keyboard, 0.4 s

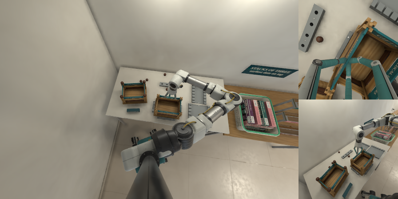R 189 992 434, 1 100 3, -16 3 -99, 1, tips 0 -10 199, 5 3 198, -4 3 199. Base. Camera 1133, 0 92 38, 100 0 0

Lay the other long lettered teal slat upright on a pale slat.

> f4 x1 thumb 1 -10 5 index 5 7 4 middle -6 9 5
